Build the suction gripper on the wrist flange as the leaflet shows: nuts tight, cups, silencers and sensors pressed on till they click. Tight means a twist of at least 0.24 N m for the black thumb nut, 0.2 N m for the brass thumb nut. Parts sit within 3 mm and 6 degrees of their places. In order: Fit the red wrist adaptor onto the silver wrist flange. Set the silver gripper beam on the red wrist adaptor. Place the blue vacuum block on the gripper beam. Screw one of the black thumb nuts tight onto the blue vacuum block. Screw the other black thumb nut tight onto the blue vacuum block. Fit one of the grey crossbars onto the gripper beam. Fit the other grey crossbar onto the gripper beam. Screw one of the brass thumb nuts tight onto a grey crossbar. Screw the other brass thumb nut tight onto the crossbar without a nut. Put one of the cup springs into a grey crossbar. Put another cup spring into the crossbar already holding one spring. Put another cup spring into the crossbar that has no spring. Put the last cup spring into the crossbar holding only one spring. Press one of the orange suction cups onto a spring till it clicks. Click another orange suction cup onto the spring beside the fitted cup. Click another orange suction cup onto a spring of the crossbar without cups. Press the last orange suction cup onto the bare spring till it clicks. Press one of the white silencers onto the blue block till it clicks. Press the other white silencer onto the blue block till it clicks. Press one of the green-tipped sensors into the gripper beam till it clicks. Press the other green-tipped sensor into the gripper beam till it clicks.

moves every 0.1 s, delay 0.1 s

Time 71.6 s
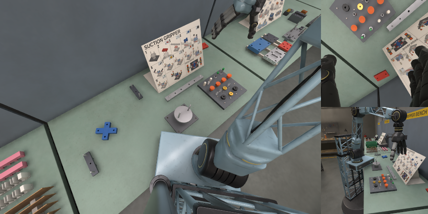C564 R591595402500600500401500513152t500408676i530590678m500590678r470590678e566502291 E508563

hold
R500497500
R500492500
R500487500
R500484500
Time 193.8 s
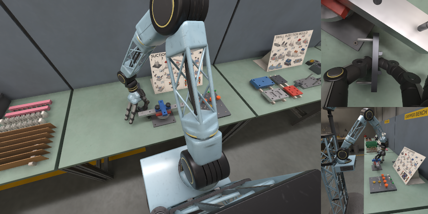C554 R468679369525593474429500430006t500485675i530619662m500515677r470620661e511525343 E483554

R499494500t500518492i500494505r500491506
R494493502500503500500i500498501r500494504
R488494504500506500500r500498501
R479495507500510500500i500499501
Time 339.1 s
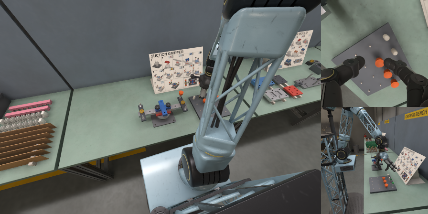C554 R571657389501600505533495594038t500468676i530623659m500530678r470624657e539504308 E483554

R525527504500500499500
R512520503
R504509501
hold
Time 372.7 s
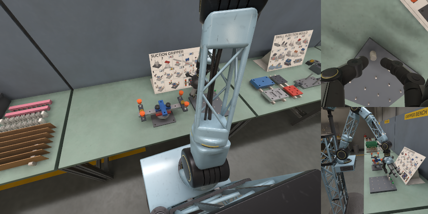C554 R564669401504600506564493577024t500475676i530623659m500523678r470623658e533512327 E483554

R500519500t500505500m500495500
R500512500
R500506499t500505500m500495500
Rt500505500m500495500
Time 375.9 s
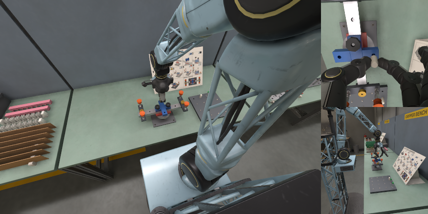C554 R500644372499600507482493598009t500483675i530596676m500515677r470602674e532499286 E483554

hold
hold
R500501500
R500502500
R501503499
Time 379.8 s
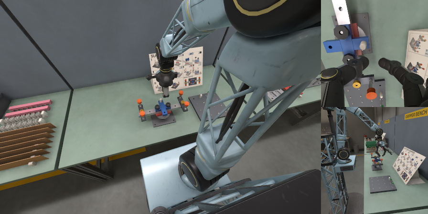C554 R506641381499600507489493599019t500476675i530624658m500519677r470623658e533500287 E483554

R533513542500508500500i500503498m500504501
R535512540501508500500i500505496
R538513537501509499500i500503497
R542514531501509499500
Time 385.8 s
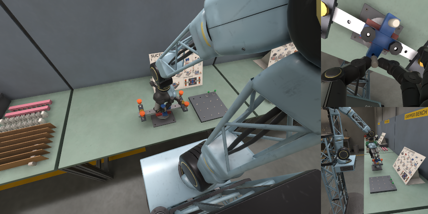C554 R505645351505600505576493565009t500483675i530596676m500515677r470595676e540498271 E483554

hold
R500502500
R499503500
R499505500500500499500
R500505500
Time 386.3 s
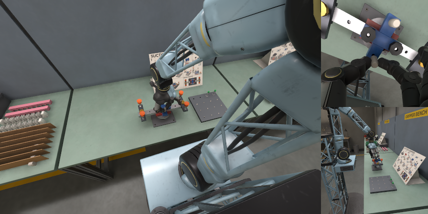C554 R505646351505600505576493564009t500483675i530596676m500515677r470595676e540498271 E483554

R500506500
R500506499
R500506500
R500505500
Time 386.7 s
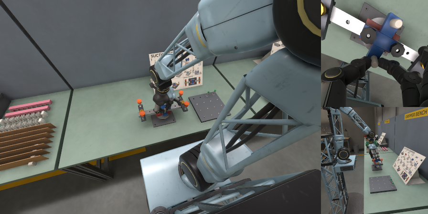C554 R505648351506600505576492565009t500483675i530596676m500515677r470595676e539499273 E483554

R500505500
R500505500
R500507500
R500500500
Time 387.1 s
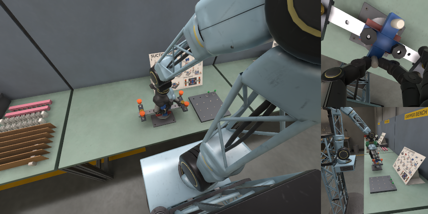C554 R505649351506600505576492565009t500483675i530596676m500515677r470595676e538499275 E483554

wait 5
Rt500519491i500499500m500469484
Rt500509496m500485494
R500499500t500499500i500501500m500499500
Ri500501500m500501500
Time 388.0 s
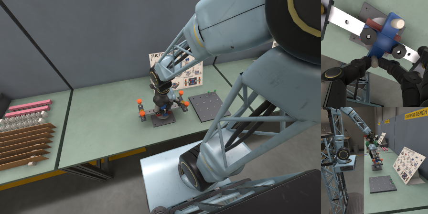C554 R505649351506600505576492565010t500482675i530595676m500516677r470595676e538499275 E483554

hold
Rt500500499
Rt500499500m500501500
Rt500495500i500505497m500505500r500505497
Rt500493501i500515491m500506500r500517491
Rt500495501i500517490r500522486
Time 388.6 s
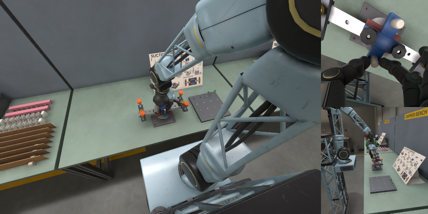C554 R505649351506600505576492565018t500478675i530598675m500520678r470597675e538499274 E483554

Ri500518488m500502500r500518489
R501489500i500514490r500513490
R502474501t500501500i500512491r500510492
R511464507r500506495
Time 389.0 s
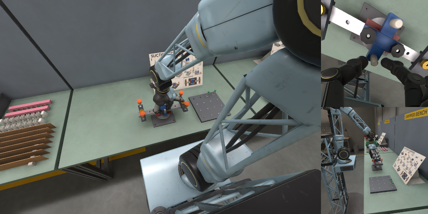C554 R506646351506600505576492564025t500475676i530620661m500523678r470620661e539498273 E483554

R522464514t500506498i500500499m500492497r500500499
R533478523500498500500t500501500i500501499m500499500r500501499
R541496527500494500500t500504499i500502498m500496499r500499500
R544510529500493499500t500498501m500504502r500502498
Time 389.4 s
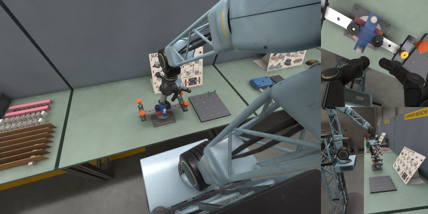C554 R515634358505600506575492566019t500478675i530621661m500520677r470623658e544499265 E483554

R545516530500494499500i500504496m500502502r500501499
R545517529500494499500t500498501m500502501
R545518530501495499500i500505496
R544518529501495499500i500503497
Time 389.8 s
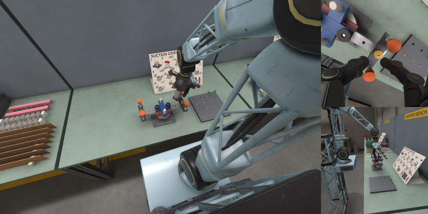C554 R534641370505600505568493573022t500477676i530621660m500522678r470625657e541499275 E483554

R545518529501495499500i500503497
R545518529501495499500i500501499
R545518530501495499500
R545518529501495499500
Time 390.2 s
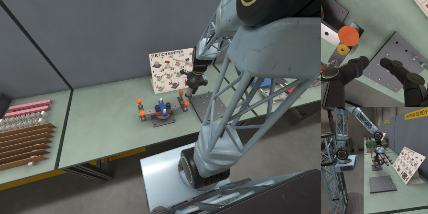C554 R552648382504600506562493578022t500476676i530625657m500522678r470625657e538500291 E483554

R545518530502495499500
R545518529501495499500
R544517529501495499500
R544518529501495499500
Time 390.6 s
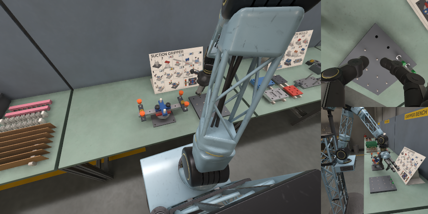C554 R571655394504600506556493582022t500476676i530625657m500522678r470625657e539505310 E483554

R544518529501495499500
R539516525501496499500
R531512520501497500500
R518507512501498500500
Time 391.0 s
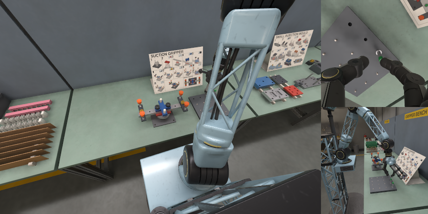C554 R587662405504600507551492586022t500476676i530625657m500522678r470625657e545511326 E483554

R507503505
hold
R500500499501500499500
hold
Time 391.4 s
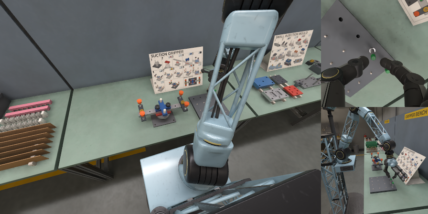C554 R591663408504600508550492586022t500476676i530625657m500522678r470625657e548513330 E483554

hold
R499508500
R499517500
R500521501
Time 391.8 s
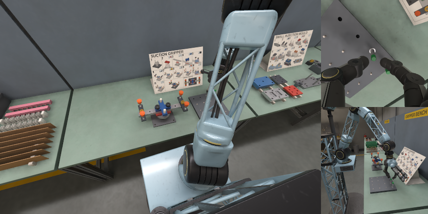C554 R591665408504600508550491586022t500476676i530625657m500522678r470625657e548514331 E483554

R500519500t500502500m500499500
R500514500t500505500m500495500
R499510500t500505500
R500505500t500505500m500495500
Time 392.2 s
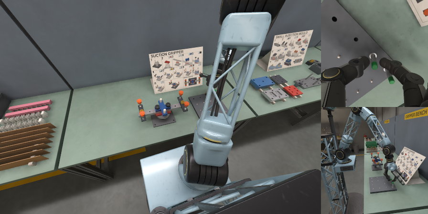C554 R591673408504600508550491586017t500479676i530625657m500519678r470625657e549517335 E483554

Rt500505500m500495500
Rt500505500m500495500
R500500500t500502500m500499500
Rt500508496i500497503m500487494r500497503
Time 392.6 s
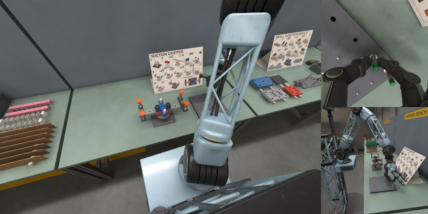C554 R591673408504600508550491586009t500483676i530625657m500515679r470625657e550517336 E483554

R500498500t500517492i500493506m500474487r500494505
R498487499t500523488i500493506m500465480r500493506
R494475496500499500500i500492506r500492506
R483470489500494500500t500523489i500492506m500466481r500492506
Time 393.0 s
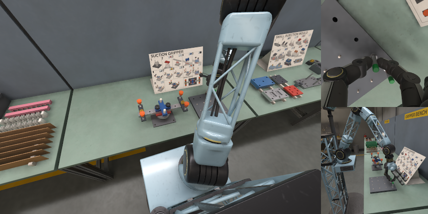C554 R590670407504600508550491586005t500485675i530619662m500514677r470619662e549516335 E483554

R471472483500488500500t500522489i500492506r500492506
R462474478500485500500i500492505r500492505
R458475474499484500500i500492505r500492505
R456475473499484500500i500492505r500492505
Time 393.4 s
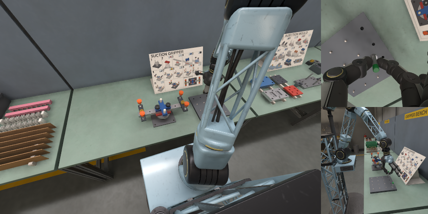C554 R578658400503600509534490593005t500485675i530608669m500514677r470609669e545509320 E483554

R456475473499484500500i500492505r500492505
R456475473499484501500i500494503r500492504
R456476473499483501500
R457475474499483501500r500495502
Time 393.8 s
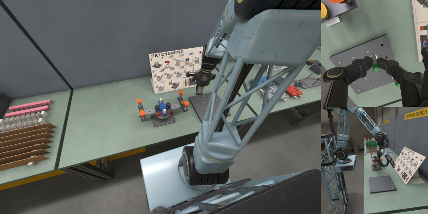C554 R559648389501600510511490599005t500485675i530600675m500514677r470599674e541502301 E483554

R456475474499484500500i500497501r500496502
R456475474499484500500
R456476474499483501500i500496501
R457481473499481501500
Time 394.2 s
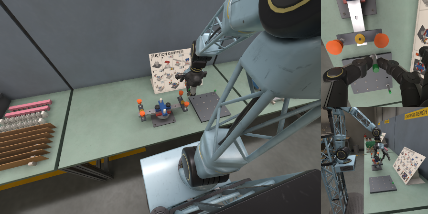C554 R541638378500600510487490599005t500485675i530596675m500514677r470595676e540499281 E483554

R459490475499480501500
R466510480499486501500
R475527487
R487535493
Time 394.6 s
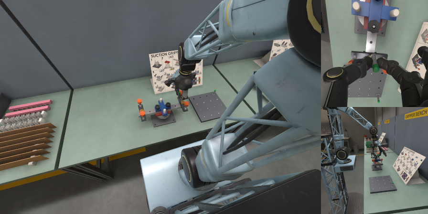C554 R526637368498600509465491593005t500485675i530594676m500514677r470594677e541498270 E483554

R495530498
R499518499
hold
hold
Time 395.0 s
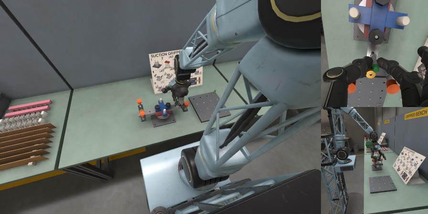C554 R523648367497600508466491594005t500485675i530594676m500514677r470594677e538499278 E483554

hold
R500501500
R500502499502500499500
R499503498503500499500
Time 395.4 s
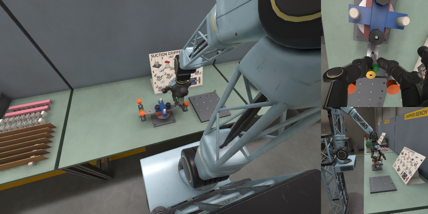C554 R523648367497600509466491593005t500485675i530594676m500514677r470594677e539499278 E483554

R499503498
R500504500
R501505500
R501505500
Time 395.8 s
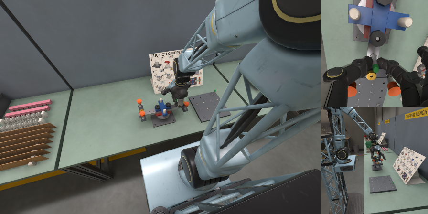C554 R523649366498599511466489593005t500485675i530594676m500514677r470594677e538499278 E483554

R500505500
R500505500
R500505500
R500505500
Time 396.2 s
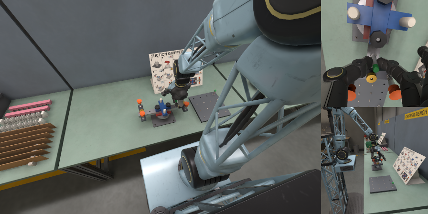C554 R523651366498599511466489593005t500485675i530594676m500514677r470594677e538499280 E483554

R500505500
R500506500
R500508500
R500500500
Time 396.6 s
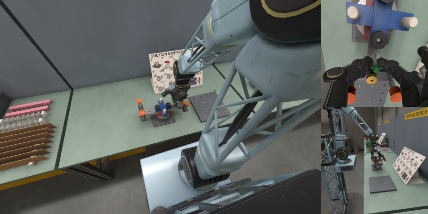C554 R523653367498599511466489593005t500486674i530594676m500514677r470594677e538499281 E483554

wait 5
Rt500516493m500475488
R500499500t500505498m500492497
Rt500499500m500500501
Rm500501500
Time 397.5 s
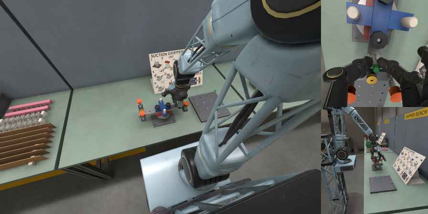C554 R523652366498599511466489593006t500485675i530594676m500514677r470594677e538499281 E483554

Rt500500499
Rt500500499m500500499
Rt500497500i500504498m500503500r500504498
Rt500494500i500513494m500505500r500514493
Rt500493501i500520489m500505500r500517491
Rt500495500i500516490m500503500r500516490
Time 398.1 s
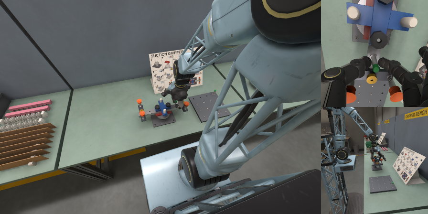C554 R523652366498599511466489593014t500481675i530599674m500519678r470599674e538499281 E483554

R500496500t500498500i500515490r500515490
R501482500t500499500i500511492r500513490
R505468502i500508493r500509492
R516461508r500505495
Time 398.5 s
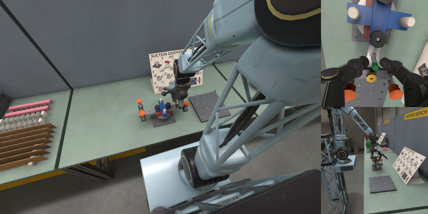C554 R523649366498599511466489593022t500476675i530621660m500521678r470619662e539499278 E483554

R528465516i500505496
R539481523i500503497
R547497527499500500500
R550508528i500505496r500501500
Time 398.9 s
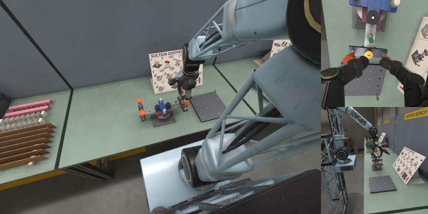C554 R534636372497599512466488593022t500476675i530621660m500521678r470624657e541498272 E483554

R550511528i500503497
R549511527500500499500
R549512527i500505496
R549512527i500505496
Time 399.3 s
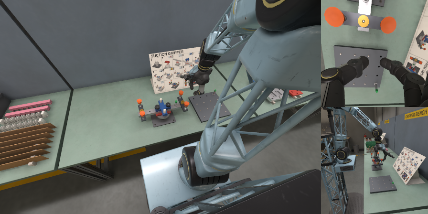C554 R554639384497599510465489593022t500476675i530619662m500521678r470625656e541499287 E483554

R549512527500500499500
R549512527i500503497
R549512528
R549511527500500500500
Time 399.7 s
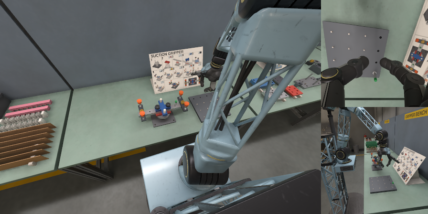C554 R575645395497600509465490593022t500476675i530623658m500521678r470625657e544503305 E483554

R547512527i500501499
R544513525
R539515522
R529519516
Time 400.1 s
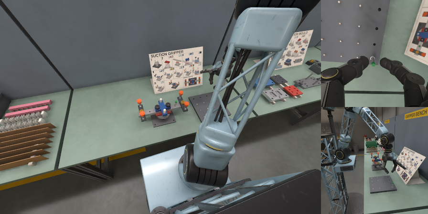C554 R594650406496600508465491593022t500476675i530624657m500521678r470625657e551510321 E483554

R519524511
R510527505
R505524503
R502514501
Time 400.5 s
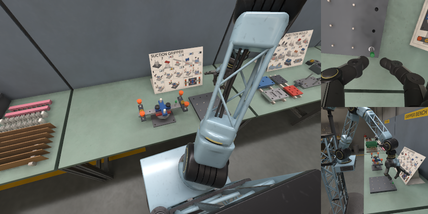C554 R604659411496600508465491593022t500476675i530624657m500521678r470625657e557516332 E483554

R500505500500500499500
hold
hold
R500509499
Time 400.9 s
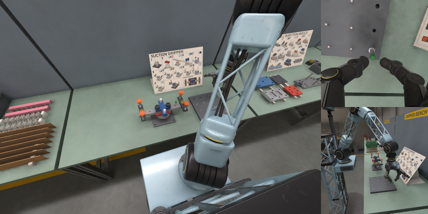C554 R604663412497600509465491593022t500476675i530624657m500521678r470625657e557517334 E483554

R500517499
R500522499
R500519500t500501500m500499500
R500515500t500504500m500496500
